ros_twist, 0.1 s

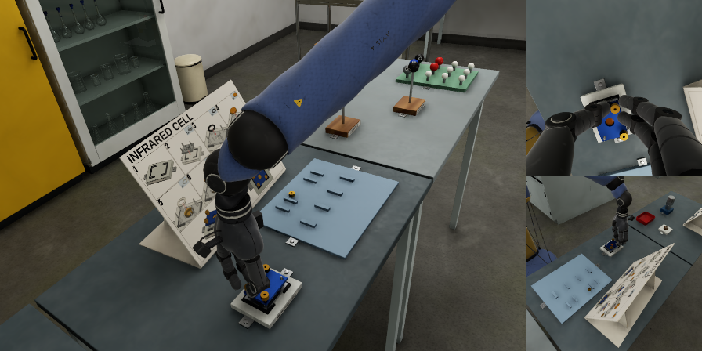R 843 290 57, 1 0 -100, 90 -44 1, 12, tips 0 -18 177, 15 17 178, -15 17 178. Camera 491 718 684, 46 -69 -57, -86 -49 -10

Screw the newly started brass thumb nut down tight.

twist: {linear: {x: -0.001, y: -0.007, z: -0.007}, angular: {x: 0.01, y: 0.01, z: 0.53}}
gripper: {position: 0.013}
thumb: {thumb_x: 0.000, thumb_y: 0.000, thumb_z: 0.000}
index: {index_x: 0.000, index_y: 0.000, index_z: 0.000}
middle: {middle_x: 0.000, middle_y: 0.000, middle_z: 0.000}
